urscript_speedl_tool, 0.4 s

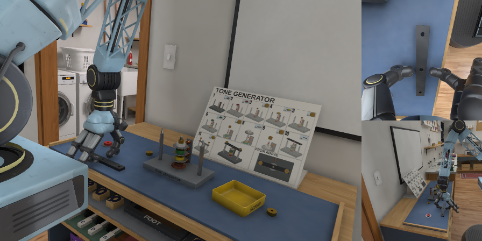R -231 390 854, 1 100 0, -58 1 -81, 32, tips 0 -29 158, 30 122 160, 0 26 160, -30 120 161. Camera 411, 2 26 97, 100 -9 0

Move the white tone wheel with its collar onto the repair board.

speedl(in_tool([0.026, -0.014, -0.123, 0.00, 0.00, 0.09]), a=5)
rq_move(198)
set_thumb([0.000, 0.000, 0.000])
set_index([0.000, 0.000, 0.000])
set_middle([0.000, 0.003, 0.000])
set_ring([0.000, 0.002, 0.000])
